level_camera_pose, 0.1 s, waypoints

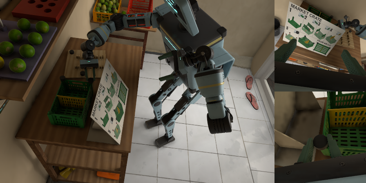R -195 1006 905, 16 59 -79, -98 0 -19, 33. L 185 701 730, -79 61 12, 0 -20 98, 110. Base. Camera 1145, 8 77 63, 100 -10 0
R451752476516559421402500481033 L546675433421561512500480598110 B500500500

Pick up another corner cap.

R451753476516559421402500481023 B500499500
